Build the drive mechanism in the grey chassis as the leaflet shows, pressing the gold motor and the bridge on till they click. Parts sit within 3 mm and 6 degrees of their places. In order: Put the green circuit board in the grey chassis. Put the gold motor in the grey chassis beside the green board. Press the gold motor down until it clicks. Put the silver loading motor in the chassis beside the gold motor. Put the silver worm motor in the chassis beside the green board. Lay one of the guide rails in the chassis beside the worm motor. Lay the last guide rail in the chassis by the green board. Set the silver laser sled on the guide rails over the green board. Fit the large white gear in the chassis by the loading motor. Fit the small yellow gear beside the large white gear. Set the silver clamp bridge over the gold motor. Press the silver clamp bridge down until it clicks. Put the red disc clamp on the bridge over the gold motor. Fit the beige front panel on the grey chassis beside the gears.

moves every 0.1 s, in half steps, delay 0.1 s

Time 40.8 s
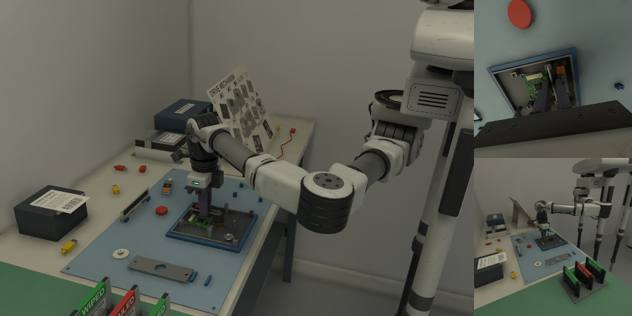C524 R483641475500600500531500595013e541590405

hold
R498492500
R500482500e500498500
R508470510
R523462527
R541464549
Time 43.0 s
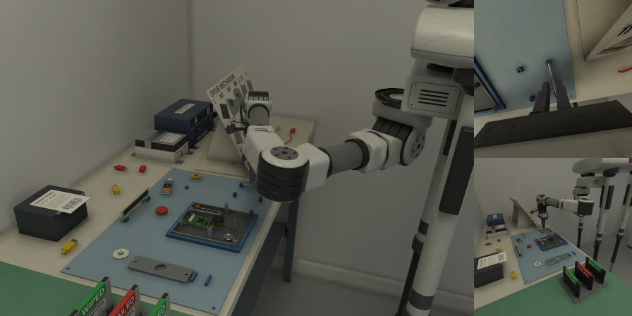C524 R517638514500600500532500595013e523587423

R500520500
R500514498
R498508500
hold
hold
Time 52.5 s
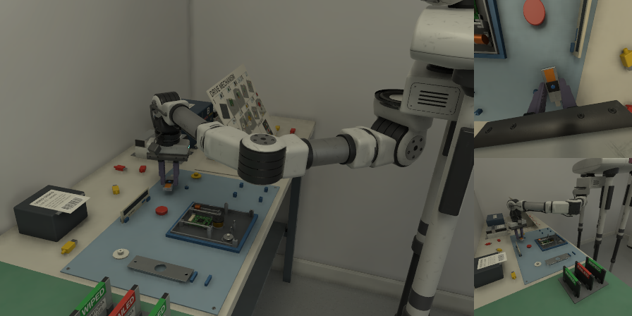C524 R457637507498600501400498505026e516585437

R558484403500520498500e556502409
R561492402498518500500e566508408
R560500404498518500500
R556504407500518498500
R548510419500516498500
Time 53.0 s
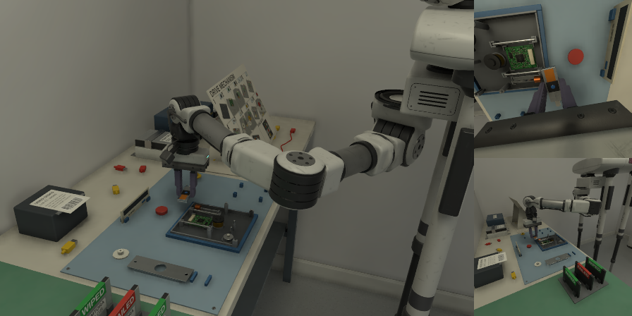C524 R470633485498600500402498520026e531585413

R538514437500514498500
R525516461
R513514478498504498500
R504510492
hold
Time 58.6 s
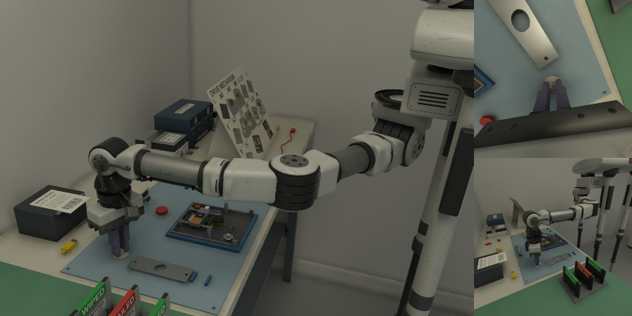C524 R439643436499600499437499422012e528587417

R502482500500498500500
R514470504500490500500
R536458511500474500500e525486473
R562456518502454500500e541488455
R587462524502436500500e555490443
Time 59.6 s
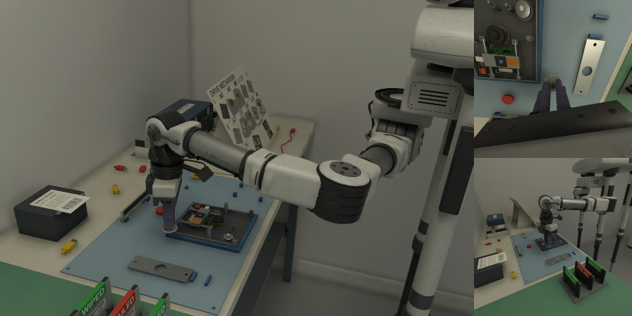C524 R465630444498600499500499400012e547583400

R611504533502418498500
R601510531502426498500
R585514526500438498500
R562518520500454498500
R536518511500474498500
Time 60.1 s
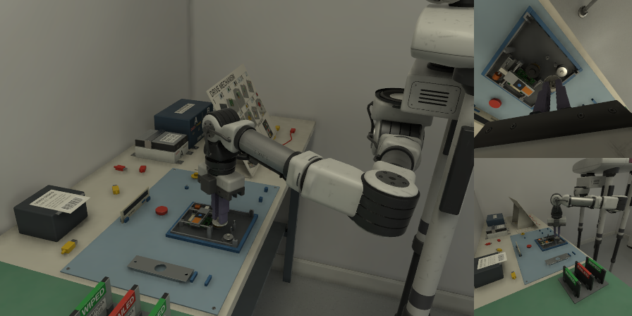C524 R495632453499600499569500428012e562583392

R516514504502488498500
R504506502
hold
hold
hold
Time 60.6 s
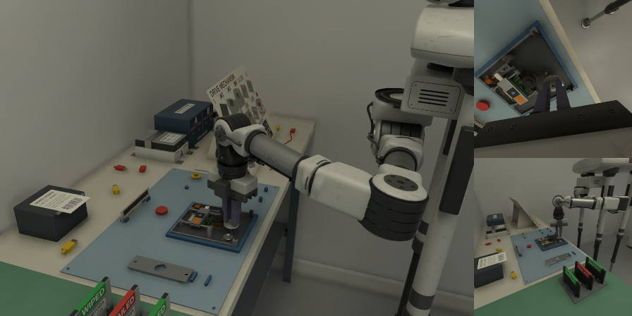C524 R500634454500600500578500437012e565584391

R500504500
R500508498498500498500
R500512498
R500512500500500500500
R500512502
R500514500
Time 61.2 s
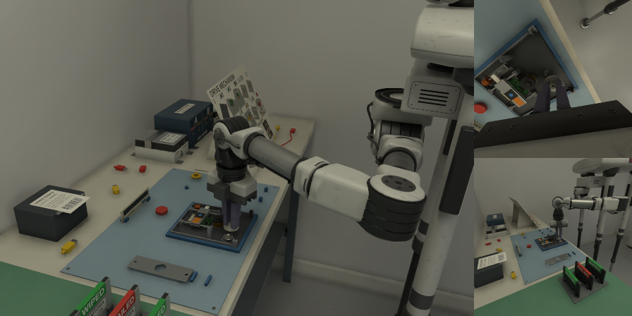C524 R500636454501600499578499437012e564584391

R500512500
R500510500
hold
hold
R500502500500500500511
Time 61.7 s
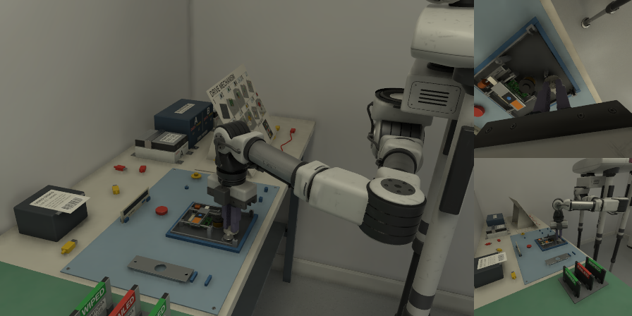C524 R500639454500600500578499437012e564585391

hold
hold
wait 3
R500498500
R500488500
R498476504
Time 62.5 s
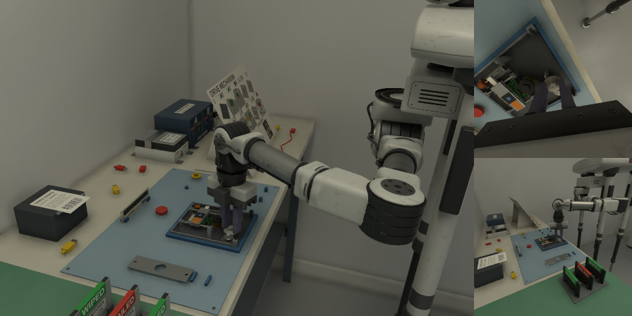C524 R500639454500600500578500437023e564586391

R489468528
R481466558
R470472585502500498500
R463482601e407492556
R459490611504500498500
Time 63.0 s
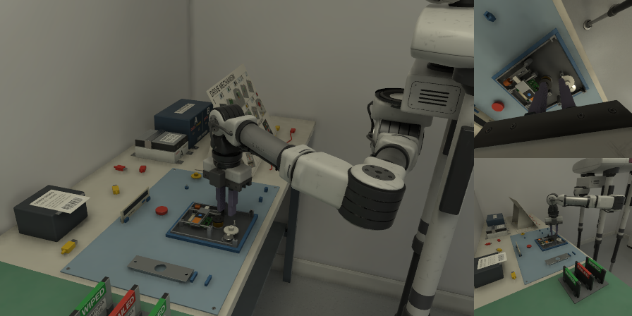C524 R496631465501600500578499437023e554581396

R459494613
R459496613504500498500
R461500613
R459504611
R459506611502500500500
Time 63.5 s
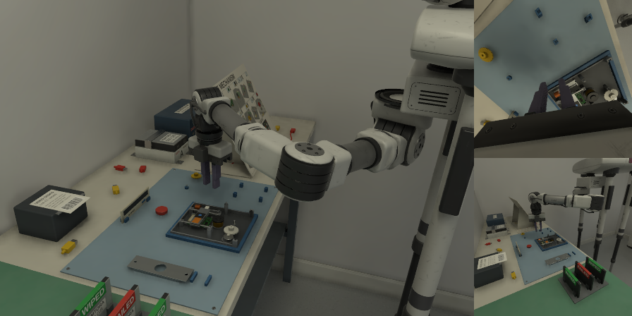C524 R486630495503600503578500437023e530579416

R461508611504500498500
R463512607504500498500
R466518591504500500500
R472520573504500500500
R483518546
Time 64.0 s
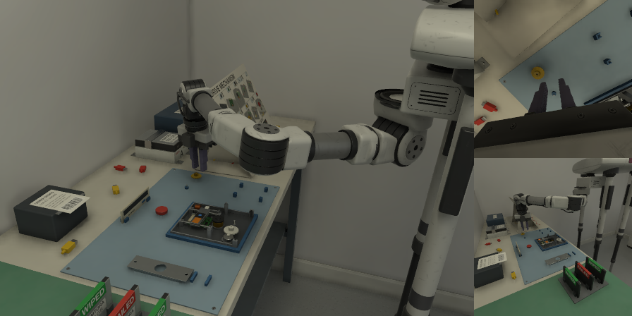C524 R477632521505600505578499437023e515580440

R491516524502500500500
hold
hold
R500500500
hold
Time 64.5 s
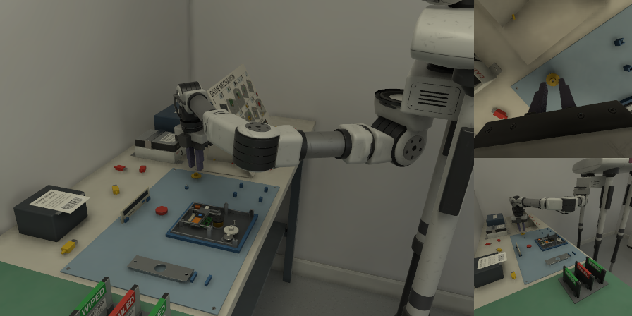C524 R473635530505600507578500437023e512582446

R500502500
R500510500
R500520500
R500524500e500518498
R500522500e500520498
R500516500
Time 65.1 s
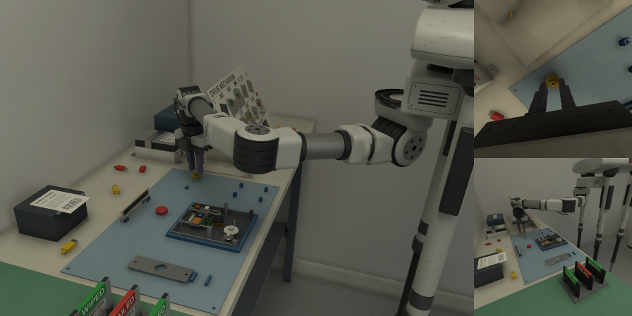C524 R473639530505600507578501437023e512584446

R500510500
hold
hold
hold
R500500500500500498477
hold
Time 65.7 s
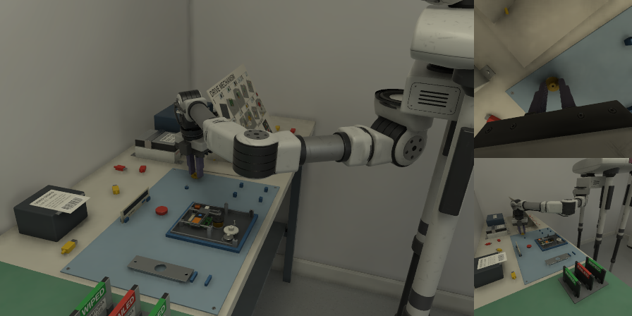C524 R473641530505600507578501437023e512586446

hold
hold
hold
hold
R500492500
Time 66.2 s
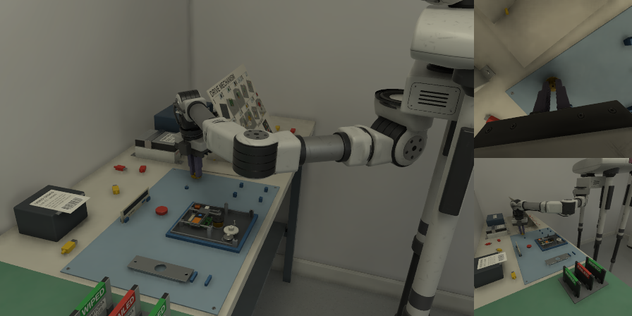C524 R473641530506600507578500437012e512586446

R498476500
R506462482
R519452454
R532456423
R541466397
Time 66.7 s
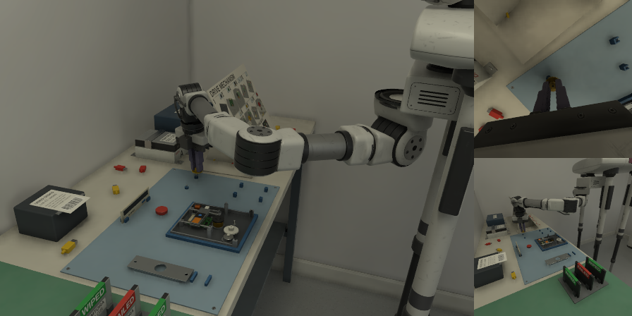C524 R474636528506600507578500437012e514583442

R547478383
R551486379
R551492379
R551498379500500500500e586512404
R551502377e594518410
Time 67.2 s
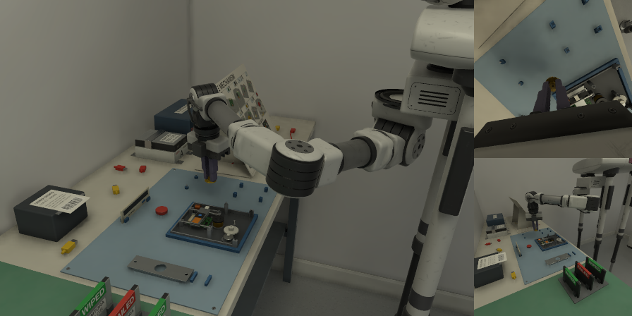C524 R487629496505600507578500437012e531580415

R551506377
R547510387
R540514403
R530518429
R519520456
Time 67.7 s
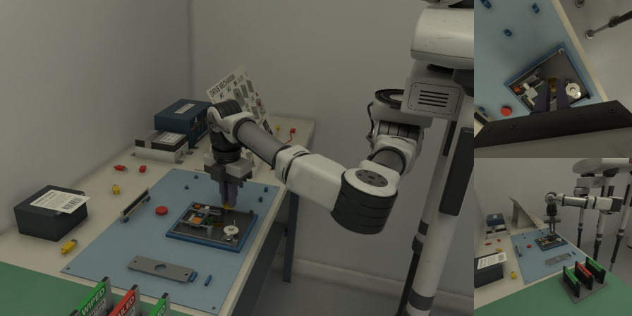C524 R500630466505600507578501437012e556584395

R509516480
hold
R500500498
hold
R500500500
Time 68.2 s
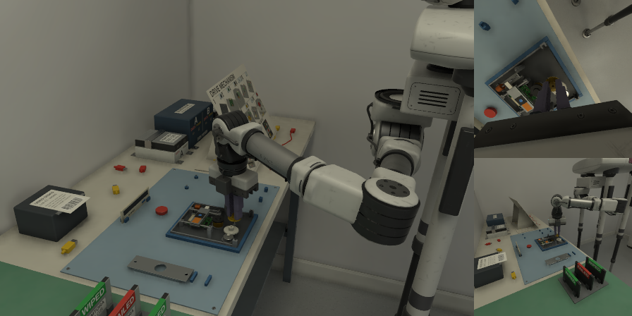C524 R502634460505600507578500437012e562586392

R500502500
R500506500
R500508500
R500512500
R500514500
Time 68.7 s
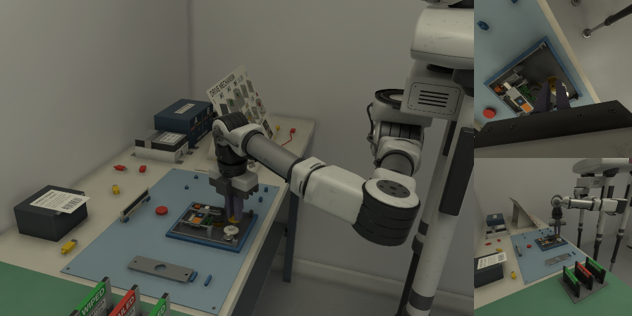C524 R502634460505600507578500437012e562587392

R500514500
R500512500
R500510500
R500506500
hold
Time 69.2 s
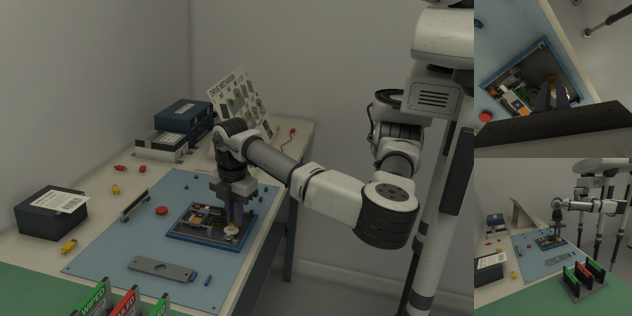C524 R502638460505600507578500437012e562588392

hold
R500502500498500500512
hold
R500502500500500500500
hold
hold
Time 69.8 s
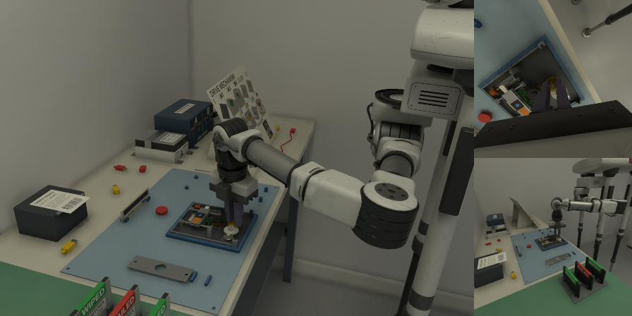C524 R502638460505600506578500437020e562588392

hold
R498494500
R496484498500502500500
R484476486500514500500
R465474467500532502500
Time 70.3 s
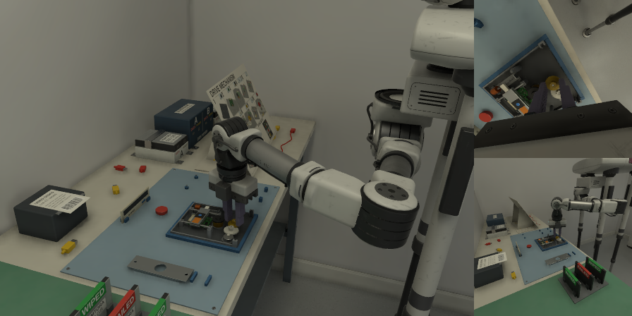C524 R502637460505600506578500437024e562587392

R445478447498550502500e484496508
R428482432498564502500e480496509
R420490424498572504500e474496513
R416496420498576506500e474498513
R416498420498576506500e474496513
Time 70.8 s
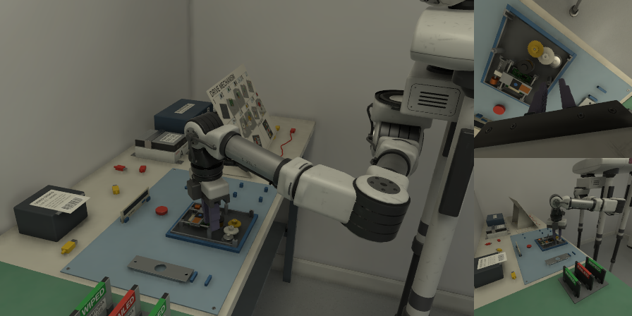C524 R489632448506600503547500412024e558586394

R416506422498574506500e472502515
R424510430500568506500
R435514440500558506500
R455516457500542506500
R473516475500524504500
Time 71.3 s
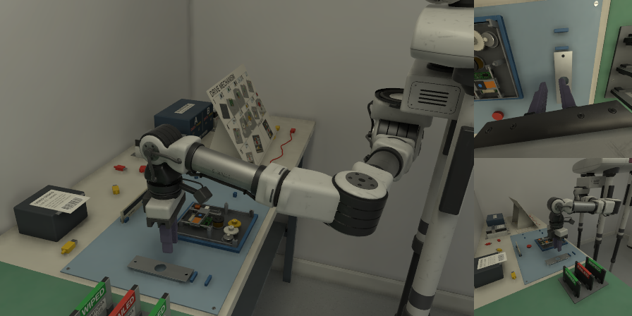C524 R467632426502600500479500402024e551586397

R486514490500510504500
R496508496498504502500
hold
hold
hold
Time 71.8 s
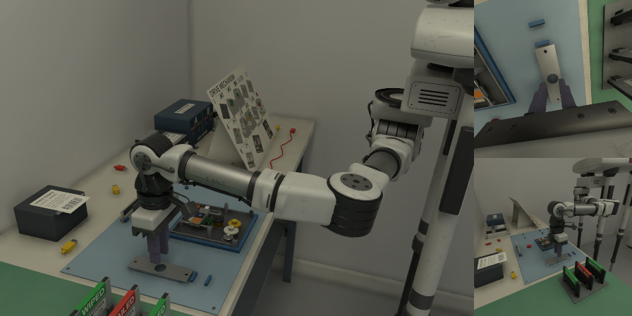C524 R463635423499600499467499406024e550587398

R500504500500500500526
R500510500
R500516502
R500518502
R498520500
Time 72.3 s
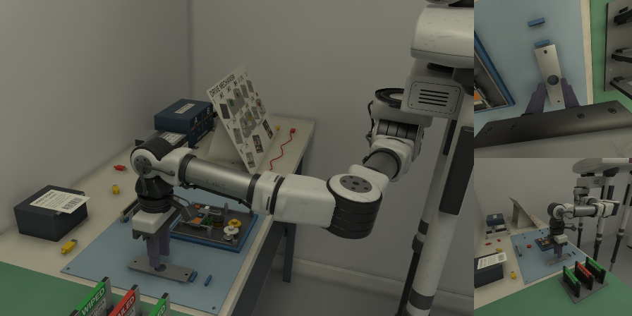C524 R463637423499600499467499406038e550588398

R498520498
R500520500
R502518500
R500514500
R500508500
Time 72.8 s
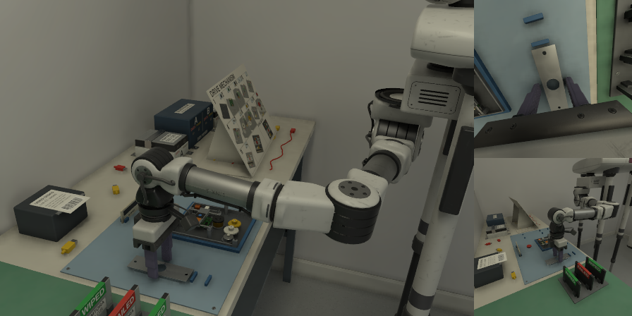C524 R463642423499600499467499405050e550590398

hold
R500500500
hold
hold
R500500500500500500485
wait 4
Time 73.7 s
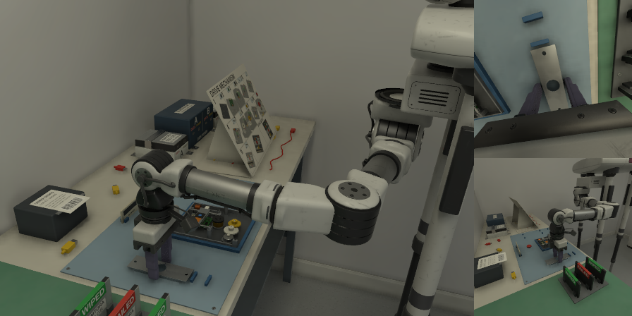C524 R463643423499600499467499405046e550591398

hold
R500492500500500500493
R500480500500500500504
R508464512500514500500
R523452533500536500500
R541452555500560500500
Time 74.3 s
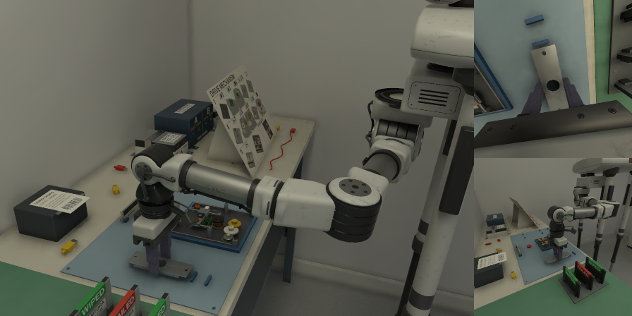C524 R463640423499600499467499406040e550589398

R554460573502580500500
R562474584502592498500
R562486588500596498500e506506496
R562494588500596500500
R562500588500594500500
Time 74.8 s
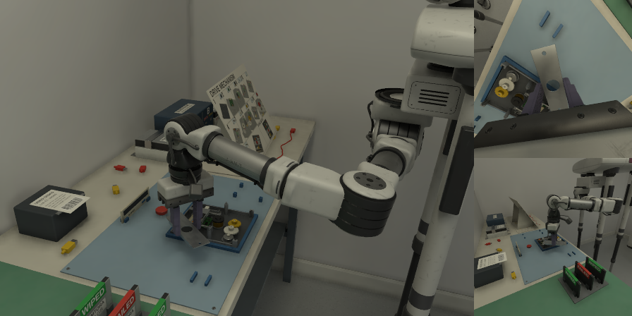C524 R476630440499600500416499446040e554586396

R558504579500586498500
R550510569500576498500
R537516551502556498500
R521516531502534500500
R510512514500516500500
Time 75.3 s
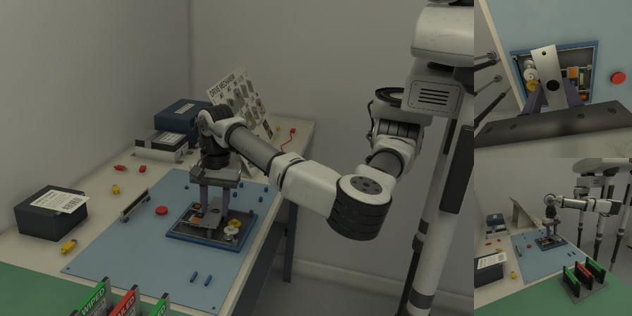C524 R490632461499600500402499521040e553588396

R504506506500506500500
hold
hold
hold
R500504498
R500508498498502500500
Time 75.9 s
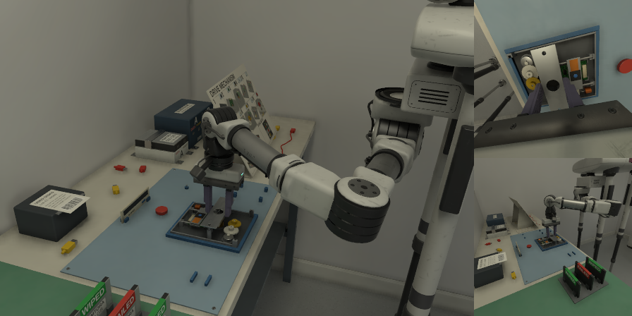C524 R492634464499600500405499532040e552589397

R500510500
R500510502
R500510500
R500510500
hold
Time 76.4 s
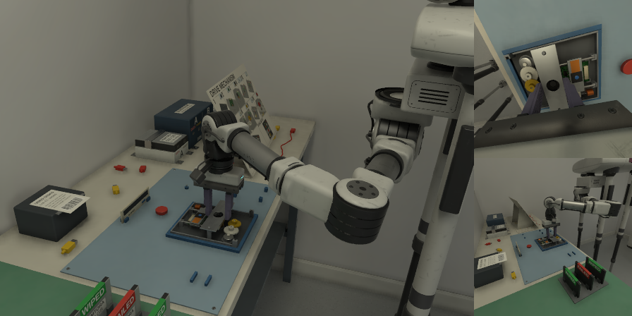C524 R492636464499600499405499533040e552590397

hold
R500506500500500500510
R500506500500500500508
hold
hold
